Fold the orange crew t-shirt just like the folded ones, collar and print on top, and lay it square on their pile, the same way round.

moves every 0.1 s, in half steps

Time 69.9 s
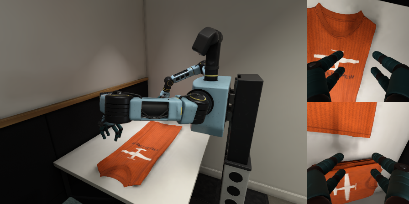C517 R518604564474595518409470528053t519465631i519534631m481534631r481466631e604527551 L440605436500600500405500531055t518535631i519465631m481465631r481535631e471539366

R547504491517482520500e616688495 L548502521501486498500
R533504489516484517500e580762470 L542502519501488498500
R526504489512488514500e545744449 L537502517501490498500
R527504493511492512500e532666441 L533502516500490500500
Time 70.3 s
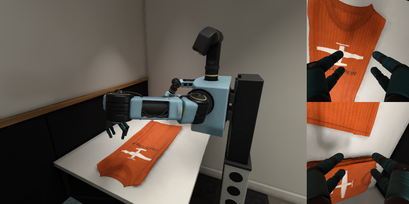C517 R524604563461589523411457515053t519465631i519534631m481534631r481466631e621565547 L447605440500600500403500523055t518535631i519465631m481465631r481535631e470539367

R531506495513492512500e536598442 L537502515502488501500
R533506495516490515500 L543504517502486501500
R530506497519488520500 L550504521500484500500
R526504497519486520500 L551502524500484500500
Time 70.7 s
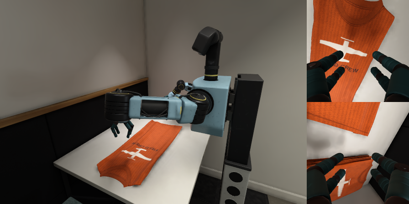C517 R528605562451583528415448506053t519465631i519534631m481534631r481466631e628580536 L454605443500600500401500515055t518535631i519465631m481465631r481535631e470538369

R519504499516486515500 L551502526501484498500
R509504498514486508500 L549502525501484498500
R500504492510488501500 L549504525501484498500
R494504486506488495500 L549504525500484500500
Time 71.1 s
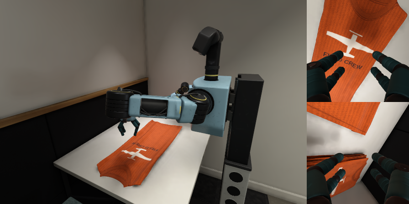C517 R530605561444577530418443494053t519465631i519534631m481534631r481466631e633584529 L463605448500600500400500506055t518535631i519465631m481465631r481535631e470538372

R488504478503490490500 L549504525500484500500e498488527
R483504472503490490500 L551504526500486500500
R477504466503490490500 L548504527500486500500
R473504458503488490500 L548504527501484498500
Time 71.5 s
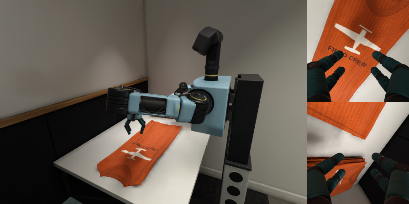C517 R527606557446579528416447488053t519465631i519534631m481534631r481466631e630581533 L471606452500600500400500497055t518535631i519465631m481465631r481535631e469536377

R468504453503488490500 L548504527502484499500
R467504450503488490500 L549506525502484499500
R466506448503488490500 L549508525500486500500
R464506447501488490500 L548508527500484500500
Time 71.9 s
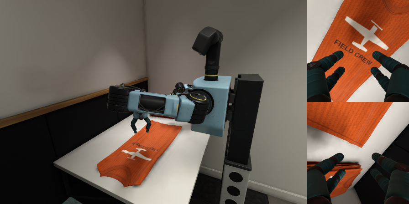C517 R522606550449582526414452482053t519465631i519534631m481534631r481466631e624575542 L478606456500600500401500488055t518535631i519465631m481465631r481535631e469536383

R463508449501490490500 L548508527500484500500
R462508451501490490500 L548510529500484500500
R461508449503490490500 L548510529501484498500
R459508448503488490500 L548512529502486499500
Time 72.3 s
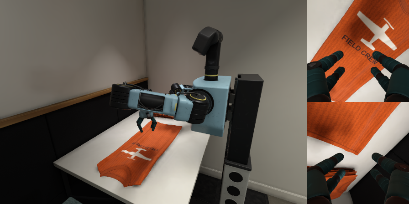C517 R514608541453585525412458476053t519465631i519534631m481534631r481466631e613574547 L487608462500600500403500478055t518535631i519465631m481465631r481535631e469536390

R459508450503488490500 L546512526502486499500
R459508454503488489500 L546512526502484501500
R460506459500486485500 L546512528500484500500
R463508464497486482500 L548512529500484500500
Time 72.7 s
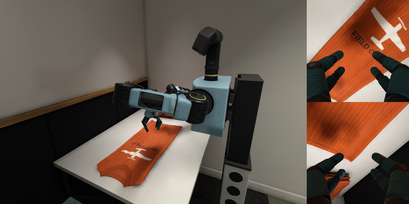C517 R507609534458588523412465469053t519465631i519534631m481534631r481466631e600584545 L495610467500600500405500469055t518535631i519465631m481465631r481535631e471536397

R461510470494484477500 L547512531500484500500e513496548
R461512471490482472500 L548514529501484498500
R459512475489480467500 L545514530501486498500
R457512477487480467500 L544514528502486499500
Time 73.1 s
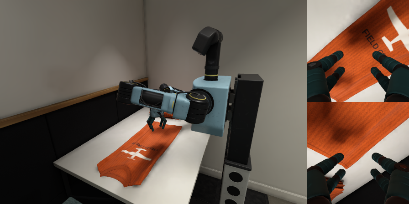C517 R501611529470594514411478461053t519465631i519534631m481534631r481466631e585587543 L503612473500600500408500460055t518535631i519465631m481465631r481535631e473537406

R456514479489482467500e410488488 L544514528502486501500
R458514479488482469500e417474492 L542512527502486501500
R463514483490484472500e426466497 L538512526500488500500
R467512486490486476500e434462497 L535510523500488500500
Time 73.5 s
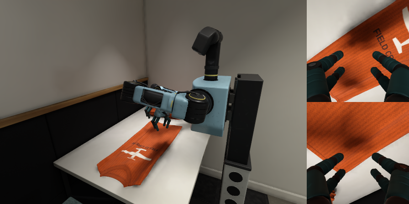C517 R494614526488599505412491453053t519465631i519534631m481534631r481466631e571584541 L510614478500600500412500453055t518535631i519465631m481465631r481535631e476538413

R472512489494488479500e445468494 L528510519500490500500
R475508493494490484500e454472493 L523508513502492501500
R481506492495494488500e466478494 L516506509502494499500
R489504495498496493500e478482498 L513504506
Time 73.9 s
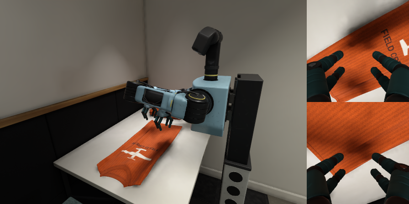C517 R489615525498600501415499448053t519465631i519534631m481534631r481466631e563579540 L514615481500600500414500448055t518535631i519465631m481465631r481535631e478539417

Re487488500
R499502498 L504502499
hold
hold
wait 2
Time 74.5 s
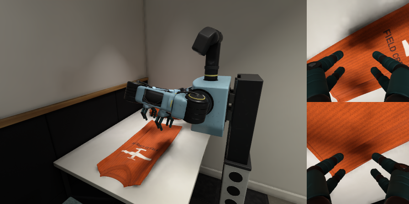C517 R488616524500600500415500447053t519465631i519534631m481534631r481466631e561578540 L515615482501600501415501448055t518535631i519465631m481465631r481535631e478539418

hold
R501500496 L499502496
hold
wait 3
B500499503
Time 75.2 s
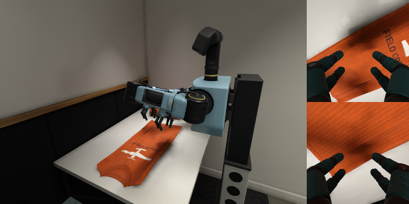C517 R488616524500600500415500447053t519465631i519534631m481534631r481466631e561578540 L515615481501600501415501448055t518535631i519465631m481465631r481535631e478539418

B499495514
B498490528
B497484542
B496480554
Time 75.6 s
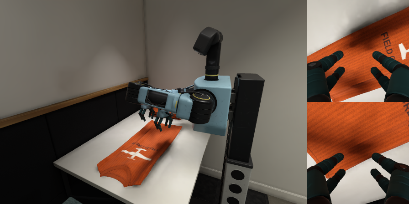C517 R483616520500600500420500440053t519465631i519534631m481534631r481466631e555578542 L513615479501600501419501441055t518535631i519465631m481465631r481535631e482539413

B496477563
B496474569
B496473572
B496474571
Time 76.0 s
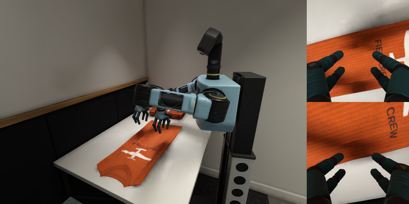C517 R472616507500600500434500425053t519465631i519534631m481534631r481466631e538578543 L510615473501600501433501426055t518535631i519465631m481465631r481535631e493539402

B496475567
B496477561
B497481552
B498486539
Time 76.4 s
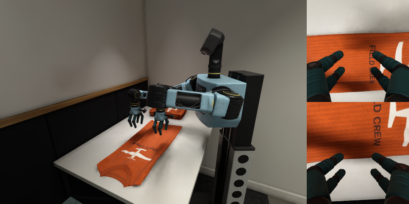C517 R465616494500600500449500414053t519465631i519534631m481534631r481466631e523578542 L508615468500600501448501415055t518535631i519465631m481465631r481535631e505539395

B499491525
B499496511
hold
hold
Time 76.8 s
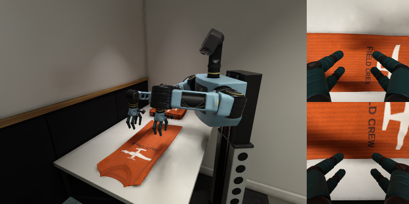C517 R464616491500600500453500412053t519465631i519534631m481534631r481466631e519578541 L508615467500600501452501412055t518535631i519465631m481465631r481535631e508539393

hold
hold
R502508499t500498500i500503500m500503500r500497500 L502508499t500502500i500498500m500498500r500502500
R502514499 L502516499
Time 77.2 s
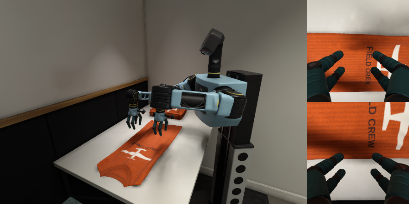C517 R464616491500600500453500412053t519465631i519535631m481535631r481465631e519578541 L508616467500600501452501412055t518536631i519464631m481465631r481535631e508539393

R502526499m500502500 L502528499
R502536499 L502538499
R502546499 L500546500
R502550501 L502550501
